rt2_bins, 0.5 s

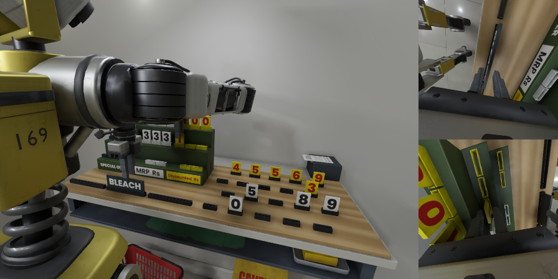R 489 -141 188, 4 -1 -100, -98 17 -4, 22. L 300 -10 93, 0 0 -100, 98 -18 0, 22. Base. Camera -298 -344 399, 96 10 -28, 11 -99 2

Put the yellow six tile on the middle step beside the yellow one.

0 111 90 143 124 130 128 205 128 128 128 128 128 128 204 128 128 128
